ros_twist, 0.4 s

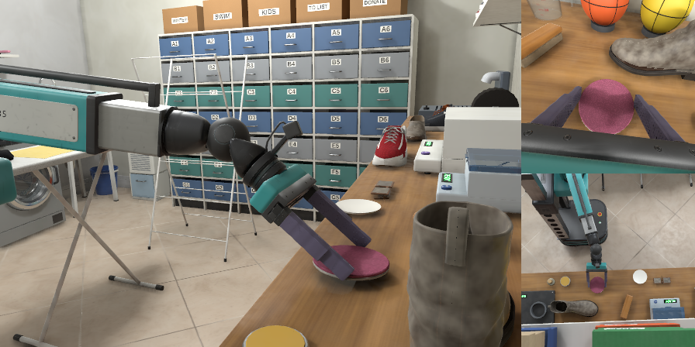R 195 -788 913, -3 -78 -63, -100 4 0, 104. Camera -414 -910 1191, 89 40 -24, 40 -92 -4

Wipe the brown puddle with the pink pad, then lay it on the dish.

twist: {linear: {x: 0.195, y: 0.006, z: 0.043}, angular: {x: 0.00, y: 0.00, z: 0.24}}
gripper: {position: 0.097}
